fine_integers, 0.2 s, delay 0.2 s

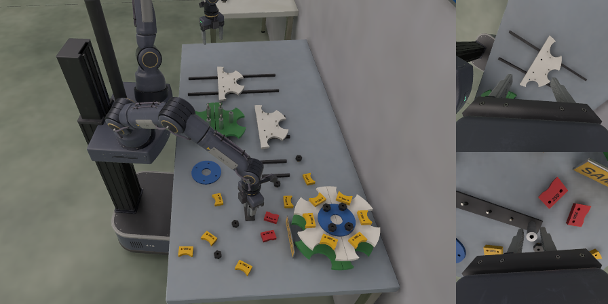R 557 -415 875, 0 0 -100, 54 -84 0, 34. L 329 425 1092, 0 0 -100, 84 55 0, 81. Base. Camera 550 -1182 2036, -6 67 -74, 100 8 -1
55680,-41490,87491,30149,8817,-6,3432,32932,42498,109224,-14935,-27593,-23,8123,0,0,0

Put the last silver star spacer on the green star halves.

55764,-41389,87480,30157,8820,-28,832,32960,42479,109221,-14935,-27591,-17,8124,-2,5,2
